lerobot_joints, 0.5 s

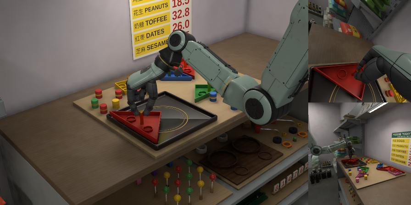R joints 17 17 93 32 -83 -47, 647 -40 80, 4 6 -100, 82 57 7, 4, tips 20 39 149, 22 70 150, 8 54 78, -13 51 69. Torso joints 745. Base. Camera -104 876 726, 54 -71 -46, -81 -59 -4
{"j1.pos": 16.5, "j2.pos": 16.8, "j3.pos": 92.8, "j4.pos": 31.8, "j5.pos": -83.4, "j6.pos": -47.4, "grip.pos": 3, "thumb_x.pos": 19.9, "thumb_y.pos": 39.3, "thumb_z.pos": 148.5, "index_x.pos": 21.6, "index_y.pos": 69.8, "index_z.pos": 150.1, "middle_x.pos": 8.2, "middle_y.pos": 54.0, "middle_z.pos": 77.7, "ring_x.pos": -13.5, "ring_y.pos": 50.6, "ring_z.pos": 69.2, "t1.pos": 745.1, "forward.pos": 0.0, "left.pos": 0.0, "turn_left.pos": 0.0}

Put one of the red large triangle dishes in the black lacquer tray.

{"j1.pos": 15.9, "j2.pos": 16.5, "j3.pos": 91.6, "j4.pos": 31.6, "j5.pos": -81.8, "j6.pos": -47.6, "grip.pos": 3, "thumb_x.pos": 19.8, "thumb_y.pos": 38.2, "thumb_z.pos": 148.6, "index_x.pos": 21.4, "index_y.pos": 70.9, "index_z.pos": 150.2, "middle_x.pos": 8.2, "middle_y.pos": 53.5, "middle_z.pos": 78.0, "ring_x.pos": -13.5, "ring_y.pos": 50.2, "ring_z.pos": 69.7, "t1.pos": 745.2, "forward.pos": 0.0, "left.pos": 0.0, "turn_left.pos": 0.0}
